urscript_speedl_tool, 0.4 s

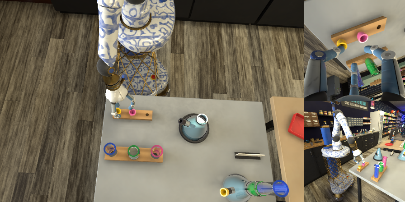R -88 983 337, 17 92 -34, 63 -37 -68, 56, tips 0 -36 146, 31 18 146, -31 18 146. Camera 1082, 4 93 36, 100 -5 0

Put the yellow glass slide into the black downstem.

speedl(in_tool([-0.026, -0.056, 0.024, 0.05, -0.12, -0.15]), a=5)
rq_move(155)
set_thumb([0.000, 0.000, 0.000])
set_index([0.000, 0.000, 0.000])
set_middle([0.000, 0.000, 0.000])
